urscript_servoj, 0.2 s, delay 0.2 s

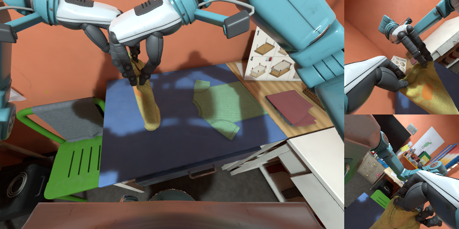R joints 97 19 -61 105 111 -65 -17, 359 79 1150, -8 30 -95, -23 92 31, 0, tips 15 31 124, 21 45 124, 4 46 125. L joints 73 39 -28 115 96 -81 -6, 444 104 1144, 9 -33 -94, -27 90 -34, 0, tips 16 -41 124, 21 -57 126, 4 -56 125. Torso joints 271. Base. Head 0 55. Camera 155 0 1315, 57 0 -82, 0 -100 0
servoj([1.6906, 0.3326, -1.0711, 1.8280, 1.9460, -1.1280, -0.3034]) # right
rq_move(255) # right
set_thumb([0.015, 0.031, 0.124]) # right
set_index([0.021, 0.045, 0.124]) # right
set_middle([0.004, 0.046, 0.125]) # right
servoj([1.2693, 0.6871, -0.4899, 2.0148, 1.6806, -1.4212, -0.1131]) # left
rq_move(254) # left
set_thumb([0.016, -0.041, 0.124]) # left
set_index([0.021, -0.057, 0.126]) # left
set_middle([0.004, -0.056, 0.125]) # left
set_torso([0.271])
set_base([0.000, 0.000, 0.0000])
set_head([-0.0010, 0.9586])

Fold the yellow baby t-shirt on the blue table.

servoj([1.6909, 0.3326, -1.0711, 1.8284, 1.9455, -1.1279, -0.3024]) # right
set_thumb([0.019, 0.065, 0.109]) # right
set_index([0.018, 0.025, 0.113]) # right
set_middle([0.006, 0.035, 0.119]) # right
rq_move(255) # left
set_thumb([0.020, -0.073, 0.107]) # left
set_index([0.019, -0.031, 0.114]) # left
set_middle([0.004, -0.046, 0.120]) # left
set_base([0.000, 0.000, 0.0002])
set_head([-0.0021, 0.9584])
